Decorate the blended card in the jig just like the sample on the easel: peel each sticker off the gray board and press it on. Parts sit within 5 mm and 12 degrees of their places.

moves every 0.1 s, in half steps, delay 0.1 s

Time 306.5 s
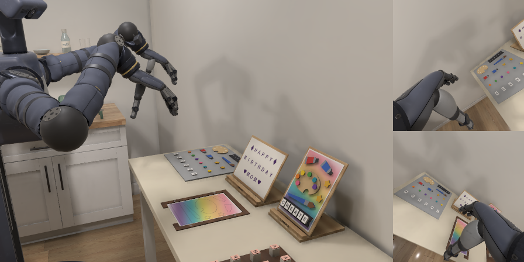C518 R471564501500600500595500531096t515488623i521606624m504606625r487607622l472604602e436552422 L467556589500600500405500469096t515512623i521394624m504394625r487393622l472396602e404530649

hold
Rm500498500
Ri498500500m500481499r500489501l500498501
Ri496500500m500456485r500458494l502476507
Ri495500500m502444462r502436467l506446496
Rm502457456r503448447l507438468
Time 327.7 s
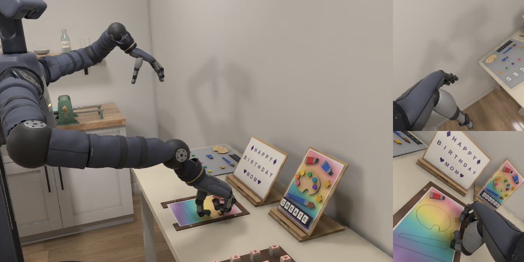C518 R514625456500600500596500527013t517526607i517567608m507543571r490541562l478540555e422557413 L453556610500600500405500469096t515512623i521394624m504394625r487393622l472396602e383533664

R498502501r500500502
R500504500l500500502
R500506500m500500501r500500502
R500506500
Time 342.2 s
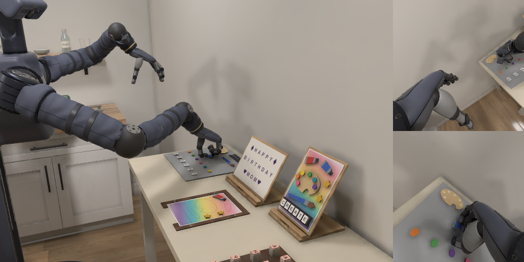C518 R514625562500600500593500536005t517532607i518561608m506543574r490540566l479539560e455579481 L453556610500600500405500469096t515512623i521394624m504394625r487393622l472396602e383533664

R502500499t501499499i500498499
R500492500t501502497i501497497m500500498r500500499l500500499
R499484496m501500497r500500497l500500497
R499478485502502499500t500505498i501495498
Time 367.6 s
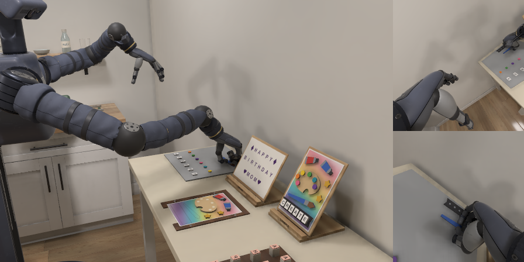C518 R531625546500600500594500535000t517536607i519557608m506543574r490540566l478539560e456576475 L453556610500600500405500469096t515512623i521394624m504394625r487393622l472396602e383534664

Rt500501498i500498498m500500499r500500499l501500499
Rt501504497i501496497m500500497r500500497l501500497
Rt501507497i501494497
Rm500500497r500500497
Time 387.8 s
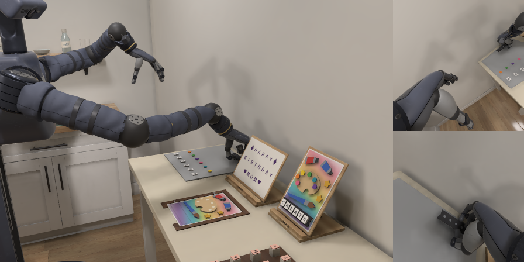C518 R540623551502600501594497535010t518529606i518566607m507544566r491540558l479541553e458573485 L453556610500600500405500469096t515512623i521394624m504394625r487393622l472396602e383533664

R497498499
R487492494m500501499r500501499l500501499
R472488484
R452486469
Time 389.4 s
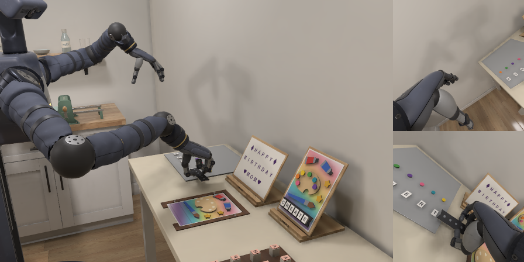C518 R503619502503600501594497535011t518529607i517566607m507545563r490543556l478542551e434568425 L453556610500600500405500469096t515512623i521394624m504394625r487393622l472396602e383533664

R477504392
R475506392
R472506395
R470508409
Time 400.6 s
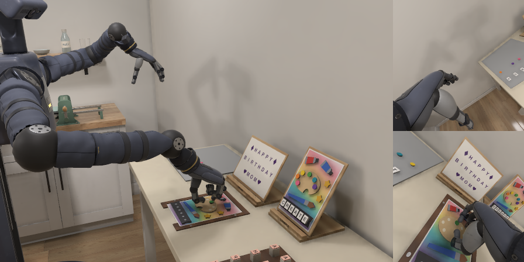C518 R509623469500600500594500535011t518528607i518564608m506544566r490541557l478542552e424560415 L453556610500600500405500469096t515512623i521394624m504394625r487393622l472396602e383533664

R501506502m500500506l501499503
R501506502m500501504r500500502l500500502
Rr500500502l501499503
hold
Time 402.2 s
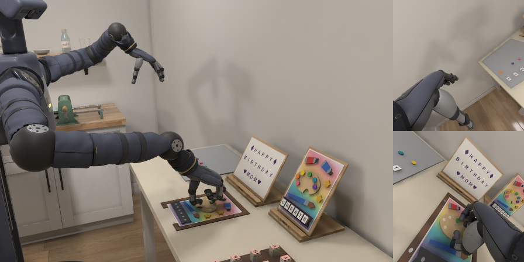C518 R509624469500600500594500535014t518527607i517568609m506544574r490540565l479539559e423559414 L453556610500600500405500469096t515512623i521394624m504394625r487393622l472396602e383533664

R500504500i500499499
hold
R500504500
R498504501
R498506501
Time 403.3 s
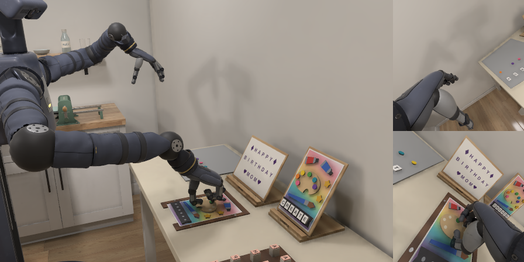C518 R509623469500600500594500535010t518529607i517564608m506544574r490540565l479539559e423559414 L453556610500600500405500469096t515512623i521394624m504394625r487393622l472396602e383533664

R503480554t500501500i500498500m500499500r500500501l501500500e523512518
R501484575t500499499i501498499m500499500e533524529
R501488594t500502499i501495499m500500498r500500499l500500499e540532539
R501492605t500500499i500499500m500501500r500501500l500500501
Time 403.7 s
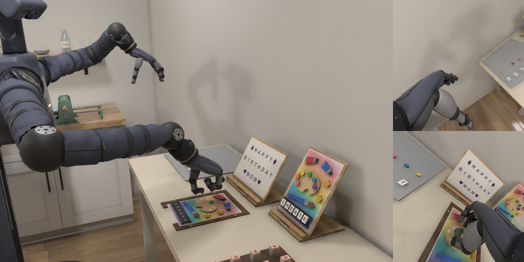C518 R509619480500600500594500535007t518531606i518563608m506543574r490540566l479539559e427562418 L453556610500600500405500469096t515512623i521394624m504394625r487393622l472396602e383533664

R501496611t500503499i500498499m500501499r500500499l500500499
R501500611t500500501i499502501m500500502r500500501l500500501
R503502611
R506506608
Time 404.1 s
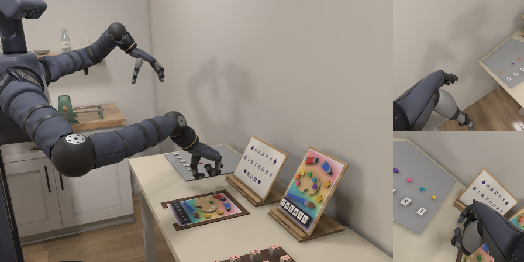C518 R510618503500600500594500535005t518532605i518561607m506544573r490540565l479539559e438570430 L453556610500600500405500469096t515512623i521394624m504394625r487393622l472396602e383533664

R510510596
R511514578
R509518554
R506520532
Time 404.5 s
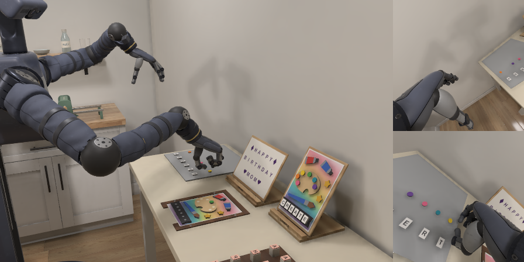C518 R512620523499600500594501535006t518532606i518562608m506543574r490540566l478539560e446577446 L453556610500600500405500469096t515512623i521394624m504394625r487393622l472396602e383533664

R504522513e503504510
R501522504
hold
R500504500
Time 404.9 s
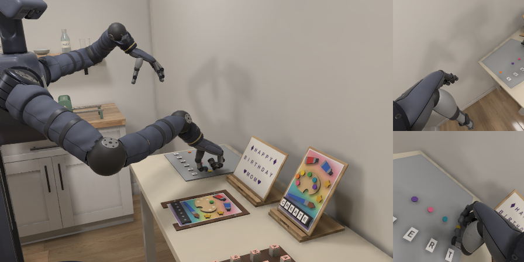C518 R513625528500600500594500535006t518532606i518562608m506543574r490540566l478539560e448579450 L453556610500600500405500469096t515512623i521394624m504394625r487393622l472396602e383533664

R498500501
hold
hold
hold
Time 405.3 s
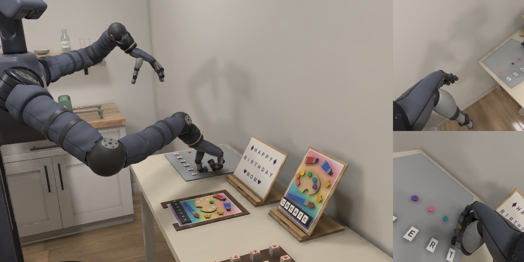C518 R513626528500600500594500535006t518532606i518562608m506543574r490540566l478539560e448579450 L453556610500600500405500469096t515512623i521394624m504394625r487393622l472396602e383533664

R499500498502498499500t500505500i501495500
hold
R497498499i501495500
Rt500498500i500495500
R500500500t500499499i500497498
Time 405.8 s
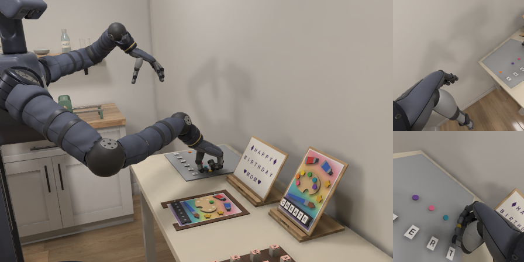C518 R513625527500600501593500536001t518535607i519559609m506543574r490540566l478539560e447579449 L453556610500600500405500469096t515512623i521394624m504394625r487393622l472396602e383533664

R500500500t501502498i501496497m500500498r500500498l501500498
R500492500t501507496i501496496m500500497r500500497
R499482498i501496498m500500497l501500497
R499476490t500507497i500495498m500500497r500500497l501500497
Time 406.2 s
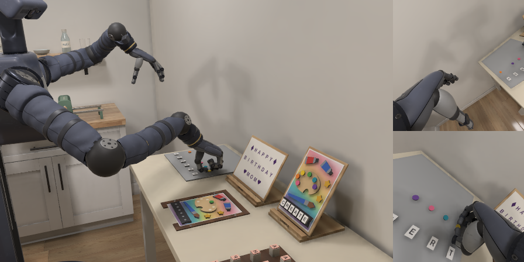C518 R513625527500600501593500536001t518534606i519557607m506543573r490540564l479539558e447579449 L453556610500600500405500469096t515512623i521394624m504394625r487393622l472396602e383533664

R499476479i501494498m500500497r500500497
R498478456m500500497l500500498
R498482435m500500497r500500497l500500498
R496486417
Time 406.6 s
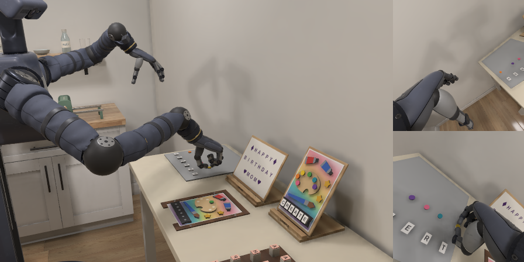C518 R512620523500600501593500536001t517534606i519557608m506543569r490540561l479539555e446576445 L453556610500600500405500469096t515512623i521394624m504394625r487393622l472396602e383533664

R495490409m500500497r500501497l500501498
R494494405500502500500
R494496405m500500497r500501498l500501498
R494502405
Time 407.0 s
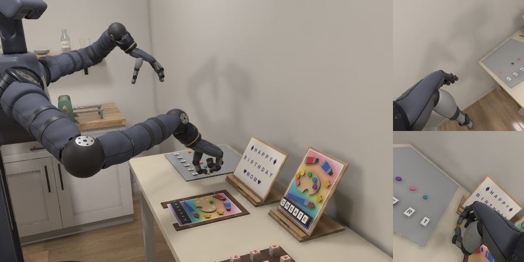C518 R511618504500600501593499536001t517534606i519557608m507544566r490541558l479540553e438571431 L453556610500600500405500469096t515512623i521394624m504394625r487393622l472396602e383533664

R497506406
R496510417m500501498r500501499l500501499
R496514430
R497516453
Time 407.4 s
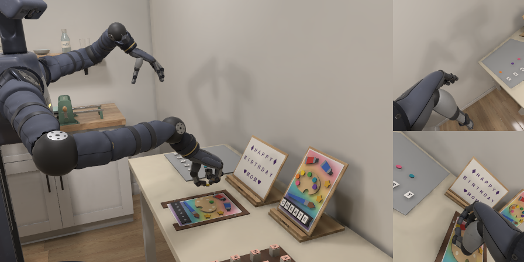C518 R510619485500600501594499535001t517534606i519557608m507544564r490541557l478541552e429564420 L453556610500600500405500469096t515512623i521394624m504394625r487393622l472396602e383533664

R500518473t501507497m500501500r499501499
R500520487
R501518496
R500514500
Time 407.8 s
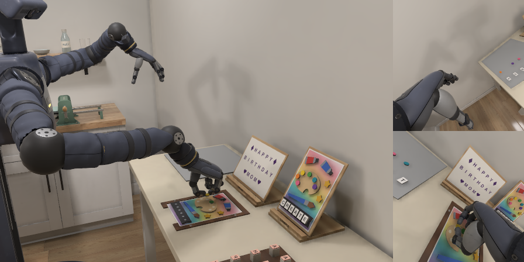C518 R510623477500600501594500535001t518534607i519557608m507545563r490542556l478542551e426563417 L453556610500600500405500469096t515512623i521394624m504394625r487393622l472396602e383533664

R499508503
hold
R500500500
R500500500
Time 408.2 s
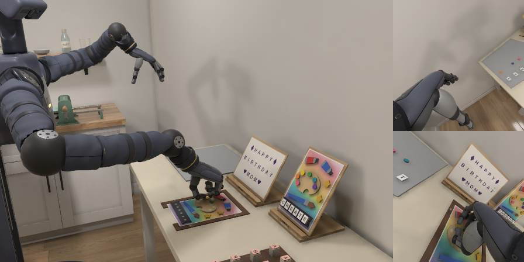C518 R510625477500600501594500535001t518534607i519557608m506545563r490542556l478542551e426563417 L453556610500600500405500469096t515512623i521394624m504394625r487393622l472396602e383533664

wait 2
R500502500t500503498i500497498
Rt500500501i500499500e502494499
R500496500t500498500i500502500
R497490499t500497500i500503500
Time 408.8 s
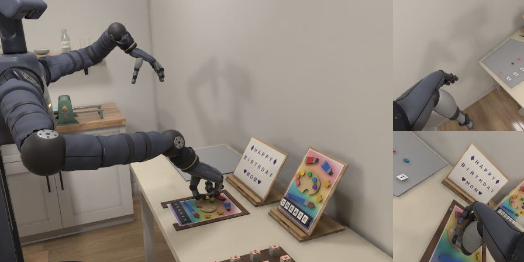C518 R510625477500600501594499535002t517534607i518557608m507545563r490542556l478542551e426563417 L453556610500600500405500469096t515512623i521394624m504394625r487393622l472396602e383533664

R484490490t500495500i499506500m500500501r500500501
R474494483t500493500i499509500m500499505r500498503l500500503
R479502486t500495500m500499506r500498506l500499503
R492506494m500500506r500499504l501498506
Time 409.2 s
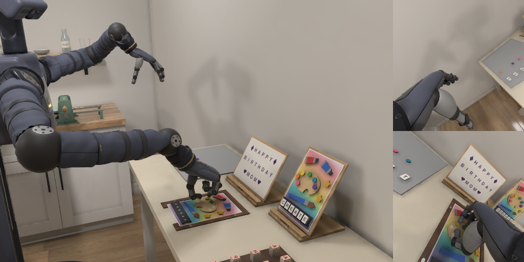C518 R507623476500600501594500535009t517529607i518562608m506545564r490542557l478542552e424560415 L453556610500600500405500469096t515512623i521394624m504394625r487393622l472396602e383533664

R500508500m500500506r500500503l501499503
Rm500499505r500500502l500500503
R500502500m500499504r500500502l500500502
R500504500r500500502
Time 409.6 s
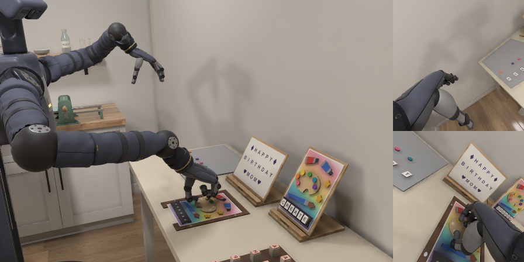C518 R506624475500600501594499535013t517527607i518566608m506544572r490540562l478540557e423560414 L453556610500600500405500469096t515512623i521394624m504394625r487393622l472396602e383533664

R500506500i499501500r500500502
R500508500r500500502l501500501
Rr500500502
hold
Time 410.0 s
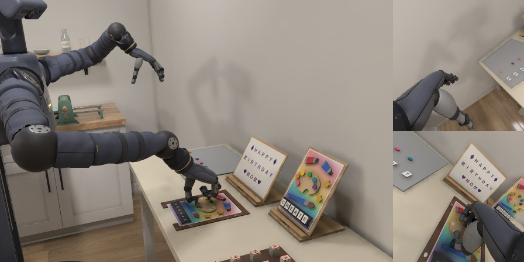C518 R506625475501600501594499535013t517527607i517566607m507543574r490540564l478540558e423560414 L453556610500600500405500469096t515512623i521394624m504394625r487393622l472396602e383533664

Rl500499501
Ri499502502
R497504499t500504500i500498502
R497496499t500502500i500501501
R498488501t500503499i500498500m500500499r500500499l501500499
R502480512t500505498i501495498m500500497r500500497l501500497
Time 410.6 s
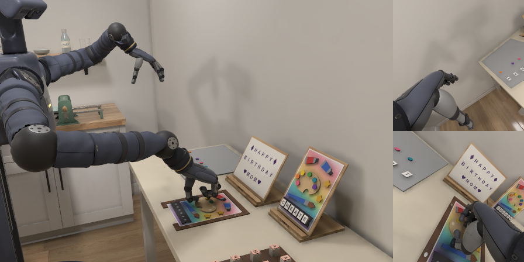C518 R506624475500600501594499535011t518529607i517566608m507543574r490540566l478539560e423560414 L453556610500600500405500469096t515512623i521394624m504394625r487393622l472396602e383533664

R502478527t500506498i501494498
R501482548t500501501i500498501m500500501r500500501l500500501
R501484567t500498501i500500501l500500502
R502488583t501500500i500498500m500500501r500500501l500501500
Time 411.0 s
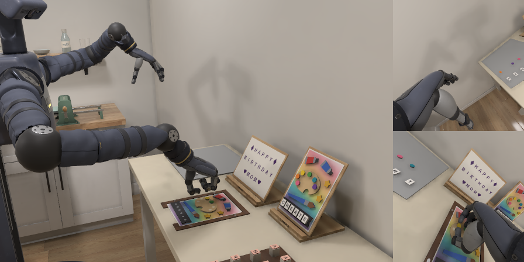C518 R506621480500600501594500535004t518534605i518561606m507543572r490540563l479539557e425561416 L453556610500600500405500469096t515512623i521394624m504394625r487393622l472396602e383533664

R503492594t500499500i500499500m500500501r500500501l500500501
R505494599i500501500
R503498598498500501500i500502501e551532565
R503500598
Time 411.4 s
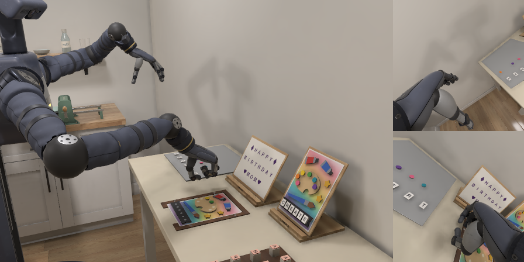C518 R507618500500600501594500535005t518532606i518561607m507543574r490540566l479539559e435570426 L453556610500600500405500469096t515512623i521394624m504394625r487393622l472396602e383533664

R505500597
R503506598
R502508596
R503510585
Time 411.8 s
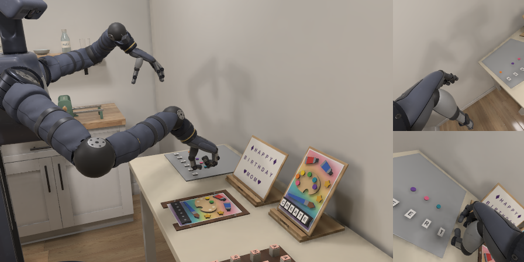C518 R508619520500600500594500535006t518531606i518562608m507543574r490540566l479539560e444576442 L453556610500600500405500469096t515512623i521394624m504394625r487393622l472396602e383533664

R502512571
R501516548
R499518528
R499520511
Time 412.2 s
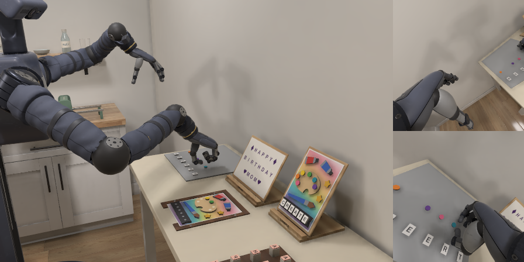C518 R509622536500600500594501535006t518531606i518562608m507543574r490540566l479539560e449580455 L453556610500600500405500469096t515512623i521394624m504394625r487393622l472396602e383533664

R499522504
R500514500
hold
hold
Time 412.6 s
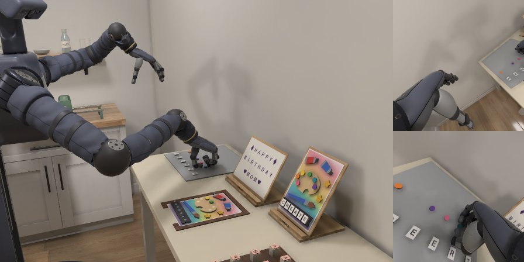C518 R509626538500600500594500535006t518531606i518562608m507543574r490540566l479539560e449582457 L453556610500600500405500469096t515512623i521394624m504394625r487393622l472396602e383533664

hold
R500500500
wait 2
R502498499t500505500i500495500
R504498499499498498500
Ri500495500
R502500499t500498500i501495500
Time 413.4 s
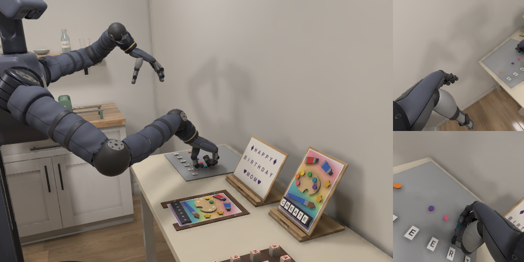C518 R509625537500600500593500536002t518534606i518559608m507543574r490540566l479539560e449582457 L453556610500600500405500469096t515512623i521394624m504394625r487393622l472396602e383533664

Rt500499499i500498499
R500500500t500502498i501497498m500500498r500500498l500500498
R500492500t500505497i501495496m500500497r500500497l501500497
R499482498m500500497
